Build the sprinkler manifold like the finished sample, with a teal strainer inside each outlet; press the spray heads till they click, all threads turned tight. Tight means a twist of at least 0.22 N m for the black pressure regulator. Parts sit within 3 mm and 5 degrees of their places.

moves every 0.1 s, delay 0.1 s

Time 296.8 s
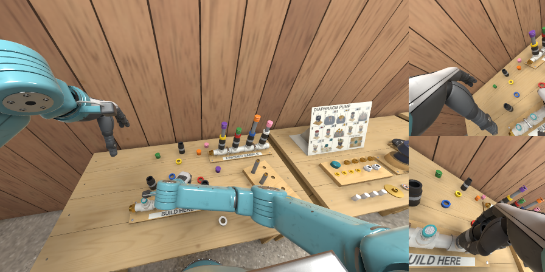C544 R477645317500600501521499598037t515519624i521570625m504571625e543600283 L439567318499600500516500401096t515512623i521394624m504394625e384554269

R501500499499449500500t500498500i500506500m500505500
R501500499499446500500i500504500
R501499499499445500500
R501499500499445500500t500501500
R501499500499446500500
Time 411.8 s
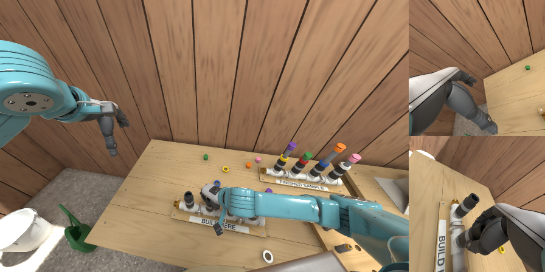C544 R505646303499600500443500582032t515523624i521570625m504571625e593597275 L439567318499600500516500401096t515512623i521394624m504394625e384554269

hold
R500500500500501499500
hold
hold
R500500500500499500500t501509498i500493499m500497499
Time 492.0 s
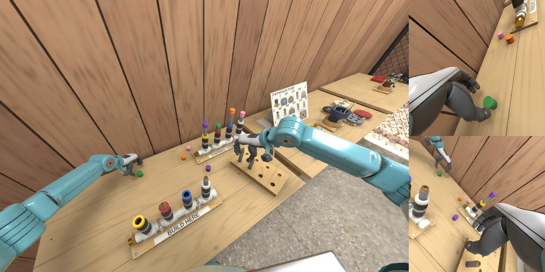C544 R540614337500600500439500579036t515521624i522572625m504572625e615572277 L409661354500600500482500402052t515487624i521419626m504420625e397585264

L501516498i500505500m500505500
L501519498t500496500i500506500m500505500
L501516499t500496500i500506500m500504500
L500511499t500496500i500506500m500504500
Lt500496500i500506500m500504500
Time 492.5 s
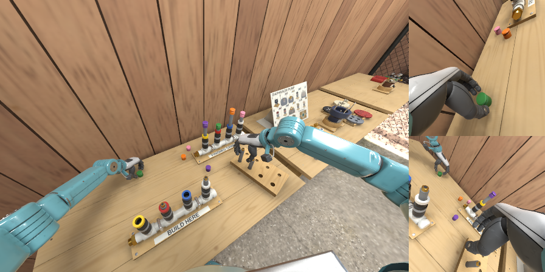C544 R540614337500600500439500579036t515521624i522572625m504572625e615572277 L409669353500600500482500402036t515480624i521428626m504428625e402588266

L499502500500500501500t500496500i500506500m500504500
Lt500496500i500506500m500504500
Lt500499500m500504500
Lt500501500i500501499m500504500
Lm500504500
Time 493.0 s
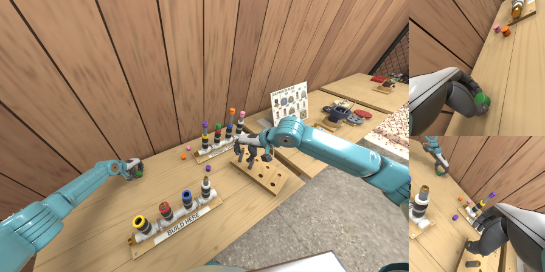C544 R540614337500600500439500579036t515521624i522572625m504572625e615572277 L409670353499600500482500402026t515476625i521435626m504434625e403588267

Lm500505500
Lt500496499i500502500m499500500
Lt500489498i500506499m500501499
Lt501483496i500509497m500503498
L500499500t501487497i499508497
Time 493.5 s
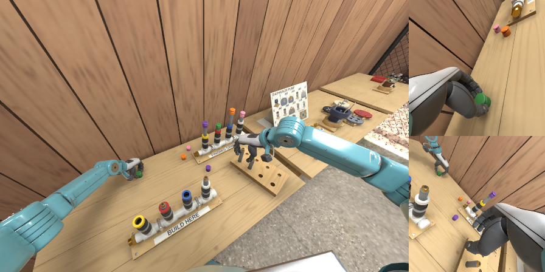C544 R540614337500600500439500579036t515521624i522572625m504572625e615572277 L409670353499600500482500402025t515476624i521436625m504436625e404588267

L501494499t501489498i499507498
L501487499500501500500
L504475495500504499500
L509464491500506499500e468486484
L516460482500508500500t501489497
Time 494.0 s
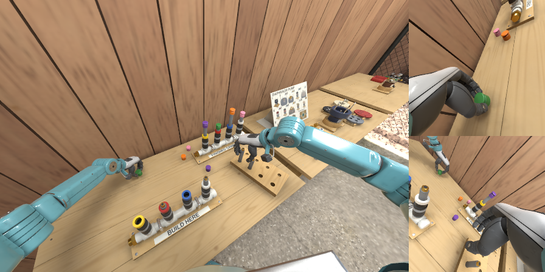C544 R540614337500600500439500579036t515521624i522572625m504572625e615572277 L410664352499600500479500402023t515475624i521437625m504436625e398587264

L523461476500509500500t501487497i500508498
L528464471500511499500t501485496i500509497m501505498
L530468468499512499500
L531472466499512499500
L533474466499513499500
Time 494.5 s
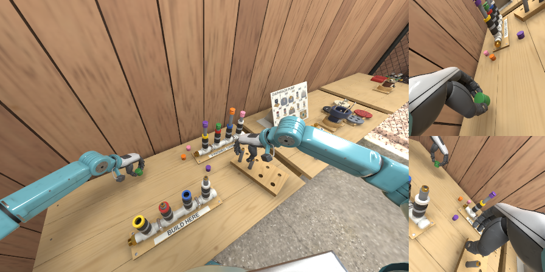C544 R540613337500600500439500579036t515521624i522572625m504572625e615572277 L421644340499600501463500407022t515475624i522437625m504437625e383579253

L534475465499514499500
L534476465499514499500
L533477465499513499500
L533477465500513500500e494491496
L533476465500513500500
